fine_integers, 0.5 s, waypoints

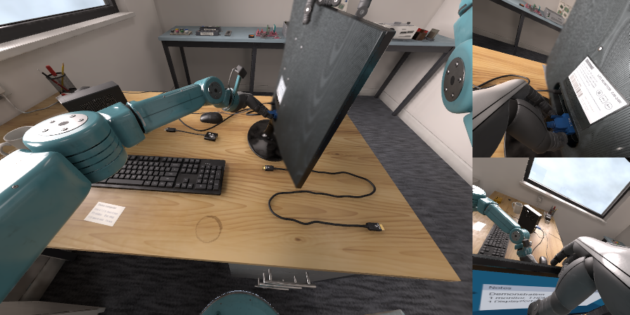R 613 -236 386, -15 18 -97, 63 77 5, 49, tips 15 3 124, 16 91 125, 6 43 74. L 673 -163 137, -28 -85 -46, -94 15 30, 18, tips 15 -21 124, 16 -65 125, 6 -43 74. Base. Camera 219 -7 442, 65 -7 -75, -10 -99 0
61341,-23600,38583,-9795,-27642,-1831,4929,1529,281,12435,1566,9087,12506,620,4334,7403,67259,-16303,13674,14975,-14613,5666,1759,1472,-2138,12406,1560,-6461,12531,596,-4333,7417,0,0,0

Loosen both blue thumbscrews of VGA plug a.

61521,-23861,36805,-9792,-27246,-1347,4891,1536,273,12431,1570,9092,12504,678,4231,7516,67334,-16433,13296,14977,-14578,5622,0,1962,-6143,10846,2276,-2637,10543,596,-4334,7168,-2,-5,-3
